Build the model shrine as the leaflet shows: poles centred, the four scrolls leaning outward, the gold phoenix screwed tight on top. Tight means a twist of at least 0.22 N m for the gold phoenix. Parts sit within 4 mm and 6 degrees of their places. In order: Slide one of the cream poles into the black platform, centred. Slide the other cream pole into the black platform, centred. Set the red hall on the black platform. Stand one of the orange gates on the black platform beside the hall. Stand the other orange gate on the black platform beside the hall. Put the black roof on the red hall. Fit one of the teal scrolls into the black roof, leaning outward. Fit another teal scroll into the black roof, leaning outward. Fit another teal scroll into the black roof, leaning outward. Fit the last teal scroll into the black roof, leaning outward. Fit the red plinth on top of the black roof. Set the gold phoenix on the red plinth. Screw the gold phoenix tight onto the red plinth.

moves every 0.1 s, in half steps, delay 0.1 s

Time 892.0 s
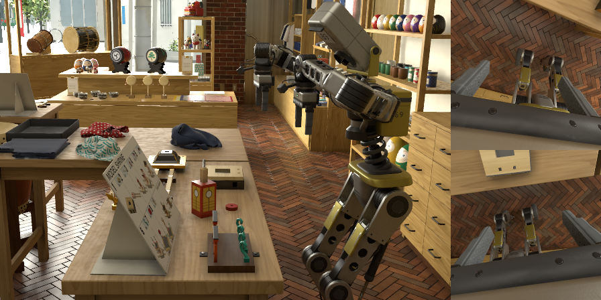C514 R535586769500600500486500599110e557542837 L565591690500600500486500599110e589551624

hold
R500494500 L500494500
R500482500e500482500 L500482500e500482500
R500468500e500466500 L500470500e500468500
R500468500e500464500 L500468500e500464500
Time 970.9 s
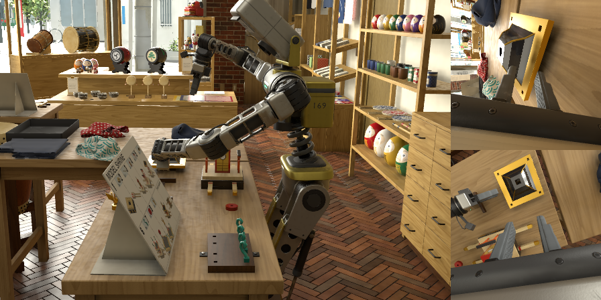C514 R467579806474597504514500599036e520546861 L440644781496545589502589455031e492602682

L499514507
L500522513
L500524518
L499524520
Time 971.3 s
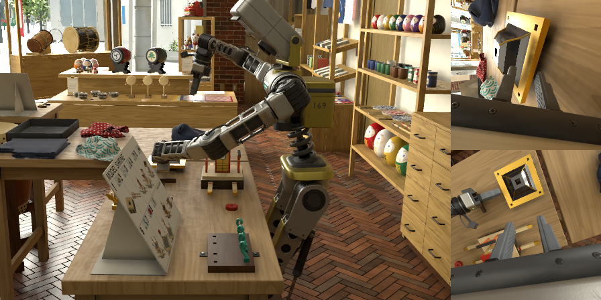C514 R467579806474597504514500599036e520546861 L440648783496545589502589455031e492603685

L499520523
L499514528498500499500
L499506528501500498500
L499496520507500501500
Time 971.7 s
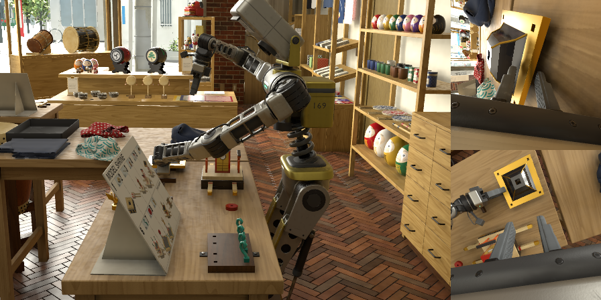C514 R467579806474597504514500599036e520546861 L440651789497545589502589455031e494603696

L499488507513500500500
L499482502516500500500
L499480502516500500500
L500482503516500500500
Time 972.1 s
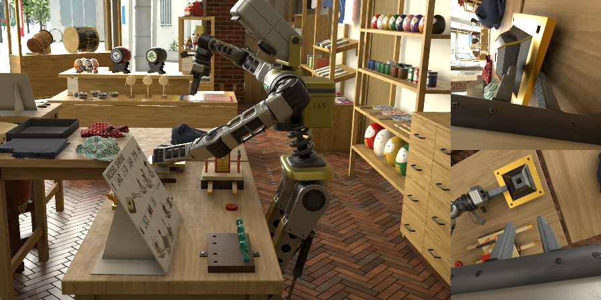C514 R467579806474597504514500599036e520546861 L440648790497536593502593464031e495605697

L500482503517500502500
L500482503517500502500
L500482503516500500500
L502488501
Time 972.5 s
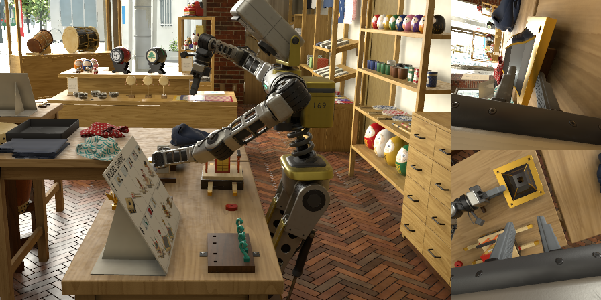C514 R467579806474597504514500599036e520546861 L440645790496525597501597475031e496606697

L500496500503500500500
hold
L500500500500500500469
hold
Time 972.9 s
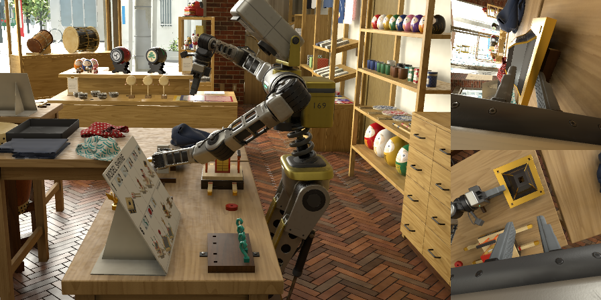C514 R467579806474597504514500599036e520546861 L440644791497523597501597477031e497607698

hold
hold
hold
hold
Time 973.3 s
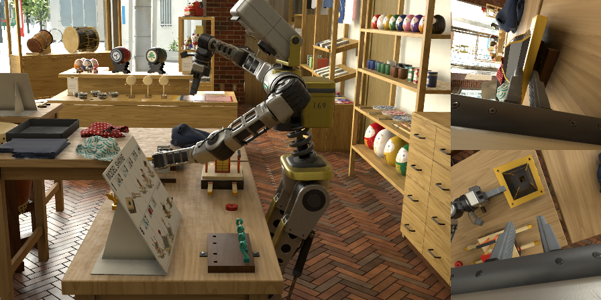C514 R467579806474597504514500599036e520546861 L440644791497524597501597476012e497607698

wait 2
L500496500
hold
L501496498
L501498498503500500500
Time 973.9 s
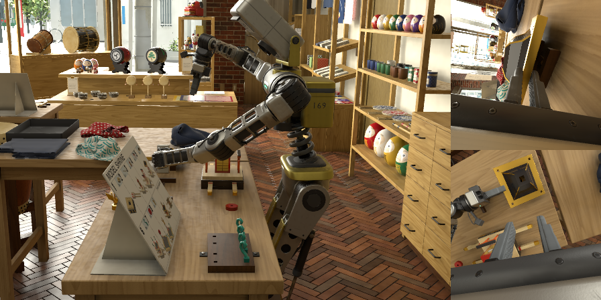C514 R467579806474597504514500599036e520546861 L440644791497524597501597476012e497606697

hold
L502496501
L502492501506500500500
L501486498510500501500
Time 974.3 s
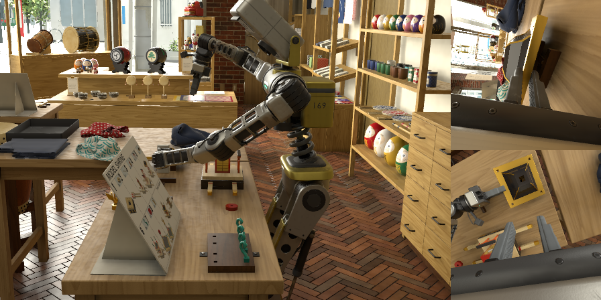C514 R467579806474597504514500599036e520546861 L440643791497523597501597477012e497607697

L501474498517498502500
L501464498523498501500
L501458498526500501500
L501456498523500501500
